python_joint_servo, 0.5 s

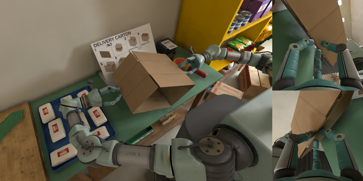R joints 55 55 -65 101 -46 51 -95, 486 -100 145, 8 99 -15, -2 -15 -99, 23, tips 0 -19 147, 19 5 147, -20 5 148. L joints 61 53 -63 53 -62 118 -138, 517 298 143, -8 -99 -9, 0 -9 100, 26, tips 0 19 147, 19 -9 148, -21 -9 148. Torso joints 273. Base. Camera 55 432 733, 55 -30 -78, -49 -87 -2
right.servo_j([0.966, 0.954, -1.133, 1.765, -0.796, 0.896, -1.654])
right.gripper.move(0.023)
right.move_thumb(0.000, -0.019, 0.147)
right.move_index(0.019, 0.005, 0.147)
right.move_middle(-0.020, 0.005, 0.148)
left.servo_j([1.065, 0.922, -1.099, 0.933, -1.079, 2.062, -2.407])
left.gripper.move(0.026)
left.move_thumb(0.000, 0.019, 0.147)
left.move_index(0.019, -0.009, 0.148)
left.move_middle(-0.021, -0.009, 0.148)
torso.move(0.273)
base.move(0.000, 0.000, 0.000)

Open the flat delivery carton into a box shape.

right.servo_j([0.988, 0.930, -1.098, 1.786, -0.624, 0.885, -1.433])
right.move_thumb(0.000, -0.016, 0.146)
right.move_index(0.017, 0.010, 0.147)
right.move_middle(-0.019, 0.007, 0.147)
left.servo_j([1.047, 1.022, -1.047, 1.144, -0.877, 1.902, -1.939])
left.gripper.move(0.024)
left.move_index(0.017, -0.010, 0.146)
left.move_middle(-0.018, -0.010, 0.147)
